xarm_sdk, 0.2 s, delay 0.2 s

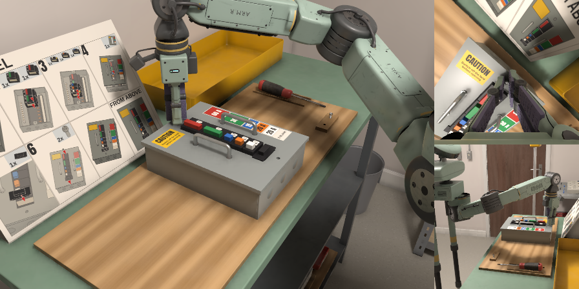R 761 -8 106, 0 0 -100, 63 -78 -1, 8. Base. Camera 300 608 548, 42 -71 -56, -86 -50 0
arm.set_servo_cartesian([761.4, -8.2, 106.0, -179.7, 0.1, 38.9])
arm.set_gripper_position(59)
base.move(0.0, 0.0, 0.0)

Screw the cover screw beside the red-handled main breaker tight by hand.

arm.set_servo_cartesian([763.4, -12.4, 105.9, -179.9, 0.1, -2.9])
arm.set_gripper_position(89)
